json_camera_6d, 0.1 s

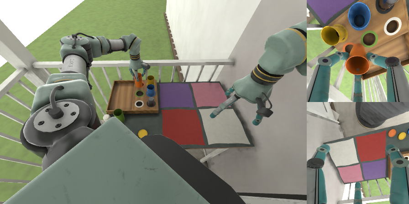R 293 26 432, 0 60 80, -75 -53 40, 142, tips 0 -82 147, 71 41 147, -71 41 147. L -108 -179 814, 0 57 82, 1 82 -57, 48, tips 0 32 146, 28 -16 146, -28 -16 146. Base. Head 41 53. Camera 701, 0 -60 -80
{"right": {"position": [0.293, 0.026, 0.432], "rotation": [-0.661, 0.597, -0.454, -0.750, -0.527, 0.399], "gripper": 0.142, "thumb": [0.000, -0.082, 0.147], "index": [0.071, 0.041, 0.147], "middle": [-0.071, 0.041, 0.147]}, "left": {"position": [-0.108, -0.179, 0.814], "rotation": [1.000, -0.012, 0.007, 0.014, 0.820, -0.572], "gripper": 0.048, "thumb": [0.000, 0.032, 0.146], "index": [0.028, -0.016, 0.146], "middle": [-0.028, -0.016, 0.146]}, "base": [0.000, 0.000, 0.000], "head": [0.719, 0.921]}

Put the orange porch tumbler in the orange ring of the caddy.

{"right": {"position": [0.293, 0.026, 0.432], "rotation": [-0.661, 0.597, -0.454, -0.750, -0.528, 0.399], "gripper": 0.142, "thumb": [0.000, -0.082, 0.147], "index": [0.071, 0.041, 0.147], "middle": [-0.071, 0.041, 0.147]}, "left": {"position": [-0.104, -0.202, 0.843], "rotation": [0.998, -0.049, 0.035, 0.061, 0.823, -0.565], "gripper": 0.033, "thumb": [0.000, 0.019, 0.142], "index": [0.012, -0.007, 0.140], "middle": [-0.012, -0.007, 0.141]}, "base": [0.000, 0.000, 0.000], "head": [0.717, 0.920]}
